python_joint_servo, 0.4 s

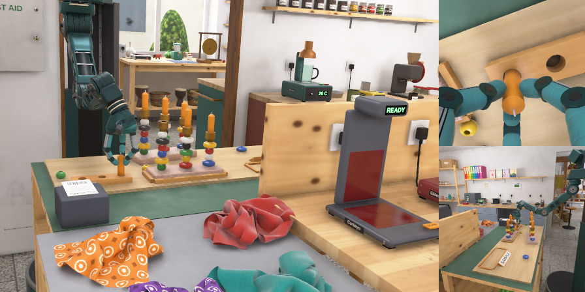R joints -28 41 74 26 -84 142, 545 304 82, 0 0 -100, -33 -94 0, 16, tips 0 -16 152, 15 9 152, -13 8 152. Torso joints 695. Base. Camera 1950 678 525, -97 -5 -26, -7 100 6
arm.servo_j([-0.493, 0.715, 1.292, 0.452, -1.468, 2.476])
arm.gripper.move(0.016)
arm.move_thumb(0.000, -0.016, 0.152)
arm.move_index(0.015, 0.009, 0.152)
arm.move_middle(-0.013, 0.008, 0.152)
torso.move(0.695)
base.move(0.000, 0.000, 0.000)

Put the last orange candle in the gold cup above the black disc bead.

arm.servo_j([-0.492, 0.830, 1.407, 0.459, -1.678, 2.567])
arm.gripper.move(0.001)
arm.move_thumb(0.000, -0.004, 0.146)
arm.move_index(-0.001, 0.000, 0.143)
arm.move_middle(0.003, -0.002, 0.143)
